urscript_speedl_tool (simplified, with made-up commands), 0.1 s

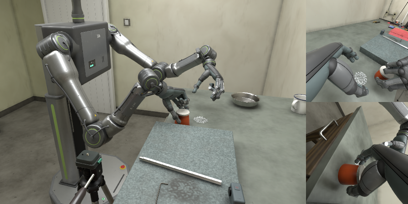R 132 455 884, 52 82 -25, 43 0 90, 78, tips 18 8 148, 28 103 149, 8 103 149, -12 48 79, -25 46 71. L 247 381 975, -50 75 -43, -66 0 75, 92, tips 18 -1 148, 29 -110 149, 8 -111 149, -12 -48 78, -25 -46 71. Camera 1421, 0 40 92, 100 0 0

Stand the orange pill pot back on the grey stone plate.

right: speedl(in_tool([0.000, 0.000, 0.000, 0.00, 0.00, 0.00]), a=5)
right: rq_move(88)
right: set_thumb([-0.001, 0.022, 0.002])
right: set_index([-0.002, -0.020, 0.000])
right: set_middle([0.001, -0.034, -0.001])
right: set_ring([0.000, 0.000, 0.000])
right: set_little([0.000, 0.000, 0.000])
left: speedl(in_tool([0.000, 0.000, 0.000, 0.00, 0.00, 0.00]), a=5)
left: rq_move(50)
left: set_thumb([0.000, 0.000, 0.000])
left: set_index([0.000, 0.000, 0.000])
left: set_middle([0.000, 0.000, 0.000])
left: set_ring([0.000, 0.000, 0.000])
left: set_little([0.000, 0.000, 0.000])
